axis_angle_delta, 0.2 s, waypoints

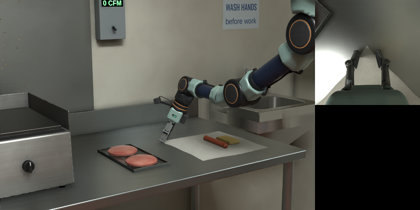R 674 29 19, 34 29 -90, 65 -76 0, 46. Base. Camera -846 1092 521, 81 -55 -20, -56 -83 -1

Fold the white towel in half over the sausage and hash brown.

position: 0.0 0.0 0.0; gripper: 3.7
base: 0.0 0.0 0.0
